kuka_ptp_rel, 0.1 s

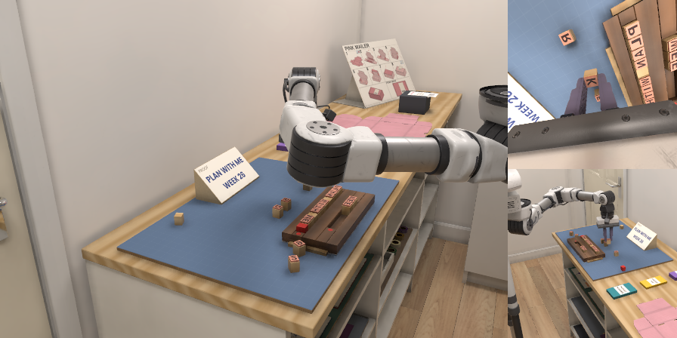R joints -46 94 80 115 82 97 34, 670 -92 83, 1 0 -100, -97 25 -1, 19. Torso joints 586. Base. Camera 286 883 498, 44 -82 -36, -89 -46 -2

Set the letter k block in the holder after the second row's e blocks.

PTP_REL {A1 -3.08, A2 -0.08, A3 -0.68, A4 3.93, A5 -0.64, A6 -0.18, A7 -2.85}
GRIP(0.0)
